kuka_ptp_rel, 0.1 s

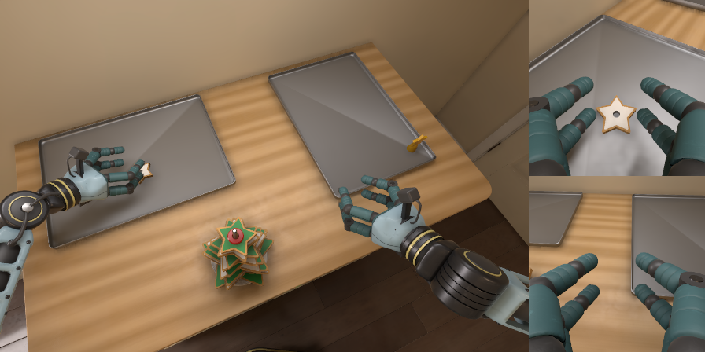R joints 97 46 -86 122 -129 54 -32, 540 -21 160, 73 48 -48, 54 -84 -1, 35, tips 19 -26 131, 19 26 131, -19 27 131, -19 -27 131. L joints 60 82 -60 78 -50 43 -143, 601 469 70, 76 -41 -50, -47 -88 0, 44, tips 19 30 131, 19 -30 131, -19 -30 131, -19 30 132. Torso joints 576. Base. Camera 302 151 668, 45 1 -89, 9 -100 4

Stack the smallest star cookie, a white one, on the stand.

R: PTP_REL {A1 -0.72, A2 0.54, A3 -0.42, A4 -0.93, A5 -1.98, A6 1.45, A7 1.49}
R: GRIP(35.4)
L: GRIP(44.6)
